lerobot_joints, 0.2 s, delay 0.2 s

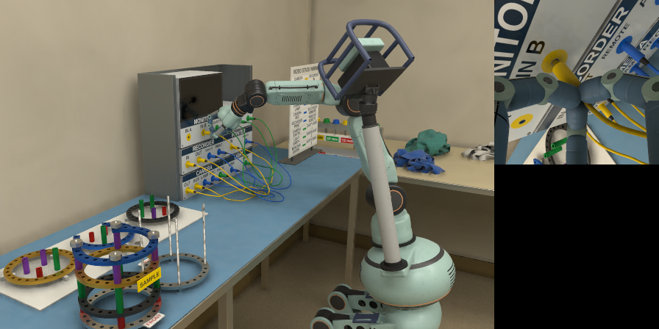R joints -37 4 75 -44 53 -130, 593 233 234, 76 -2 -65, -65 1 -76, 1, tips 0 -5 128, 8 6 132, -9 5 132. Torso joints 34. Base. Camera -362 1648 606, 47 -84 -28, -87 -49 0
{"j1.pos": -37.0, "j2.pos": 3.9, "j3.pos": 75.4, "j4.pos": -44.3, "j5.pos": 52.7, "j6.pos": -130.1, "grip.pos": 1, "thumb_x.pos": 0.0, "thumb_y.pos": -5.1, "thumb_z.pos": 128.3, "index_x.pos": 8.4, "index_y.pos": 5.5, "index_z.pos": 132.0, "middle_x.pos": -9.2, "middle_y.pos": 5.4, "middle_z.pos": 131.9, "t1.pos": 33.6, "forward.pos": 0.0, "left.pos": 0.0, "turn_left.pos": 0.0}

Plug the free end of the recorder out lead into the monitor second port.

{"j1.pos": -35.2, "j2.pos": 6.7, "j3.pos": 71.6, "j4.pos": -42.5, "j5.pos": 52.1, "j6.pos": -132.5, "grip.pos": 0, "thumb_x.pos": 0.0, "thumb_y.pos": -0.5, "thumb_z.pos": 125.3, "index_x.pos": -5.6, "index_y.pos": -3.6, "index_z.pos": 120.9, "middle_x.pos": 4.7, "middle_y.pos": -2.7, "middle_z.pos": 120.9, "t1.pos": 33.5, "forward.pos": 0.1, "left.pos": 0.0, "turn_left.pos": 0.0}
